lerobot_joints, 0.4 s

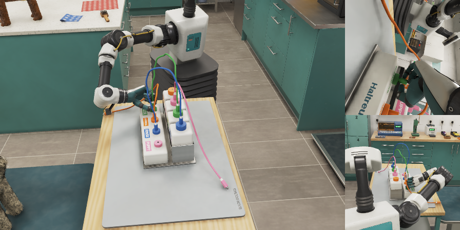R joints -40 119 63 22 99 -22, 518 -412 945, 64 65 -41, -69 72 7, 7, tips 17 31 106, 18 63 108, 7 43 70, -10 41 62, -22 39 57. Torso joints 186. Base. Camera 1669 -866 1741, -75 35 -57, 44 90 -3
{"j1.pos": -40.4, "j2.pos": 119.0, "j3.pos": 62.6, "j4.pos": 22.0, "j5.pos": 98.7, "j6.pos": -21.7, "grip.pos": 7, "thumb_x.pos": 17.1, "thumb_y.pos": 31.1, "thumb_z.pos": 106.5, "index_x.pos": 17.8, "index_y.pos": 63.0, "index_z.pos": 107.5, "middle_x.pos": 6.6, "middle_y.pos": 43.2, "middle_z.pos": 70.0, "ring_x.pos": -10.2, "ring_y.pos": 41.1, "ring_z.pos": 62.1, "little_x.pos": -21.7, "little_y.pos": 39.5, "little_z.pos": 56.8, "t1.pos": 185.6, "forward.pos": 0.0, "left.pos": 0.0, "turn_left.pos": 0.0}

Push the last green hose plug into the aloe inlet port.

{"j1.pos": -37.5, "j2.pos": 116.3, "j3.pos": 61.8, "j4.pos": 18.8, "j5.pos": 100.3, "j6.pos": -20.1, "grip.pos": 14, "thumb_x.pos": 17.6, "thumb_y.pos": 27.2, "thumb_z.pos": 106.5, "index_x.pos": 16.8, "index_y.pos": 68.0, "index_z.pos": 107.5, "middle_x.pos": 5.6, "middle_y.pos": 43.9, "middle_z.pos": 75.7, "ring_x.pos": -10.1, "ring_y.pos": 40.7, "ring_z.pos": 65.0, "little_x.pos": -20.7, "little_y.pos": 38.4, "little_z.pos": 59.8, "t1.pos": 185.8, "forward.pos": 0.1, "left.pos": 0.2, "turn_left.pos": 0.0}
